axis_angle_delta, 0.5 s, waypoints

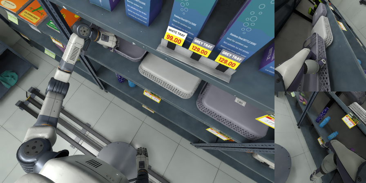R 196 -127 682, 10 1 -99, 84 54 9, 96, tips 15 -12 123, 21 106 124, 4 106 125, -13 107 122, -28 104 102. L 689 311 1018, 36 5 -93, -27 96 -6, 0, tips 41 -60 114, 20 -38 119, 5 -42 121, -12 -47 119, -27 -52 109. Base. Camera 276 -83 1767, 29 17 -94, 47 -88 -2

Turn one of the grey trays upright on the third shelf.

right position: 0.0 0.0 -0.1; rotation: -0.02 -0.07 1.00 0.5
left position: 0.8 4.9 -1.0; rotation: 0.11 -0.51 0.85 1.3; thumb: -2.0 -0.8 -0.3; index: 0.0 0.0 0.0; middle: 0.0 0.0 0.0
base: 0.0 0.0 0.0
